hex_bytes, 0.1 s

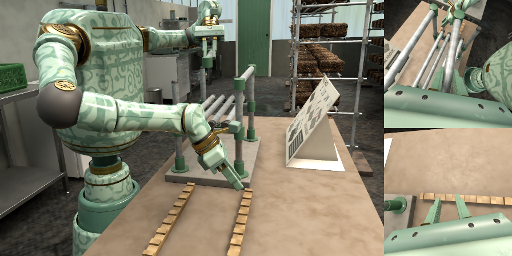R 99 382 728, 56 83 -2, -2 0 -100, 33. L 61 97 1174, -6 78 -62, -100 0 10, 21. Base. Camera 483, -1 30 95, 100 4 0

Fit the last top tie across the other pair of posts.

800800800800800800B2487B8D58807947FC876FF7800800800
